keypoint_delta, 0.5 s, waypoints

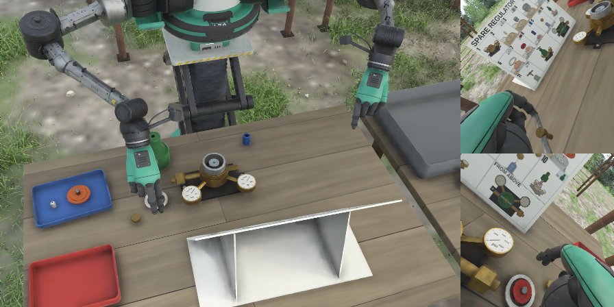R -161 929 649, 0 100 0, 29 0 -96, 96, tips 15 -11 123, 23 105 125, 7 104 126, -10 40 66, -21 39 60. L 382 840 857, 0 100 1, 32 -1 95, 43, tips 15 -8 125, 15 -85 125, 6 -45 63, -10 -43 56, -22 -42 51. Base. Camera 982, 3 76 64, 100 -4 0

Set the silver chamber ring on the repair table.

R501477501502501491497501508t499511502i501491501m500495500r500500500l499500499 L500500500495500486505499514t501487500i502512500m500500500r500500500l501501500 B500500500
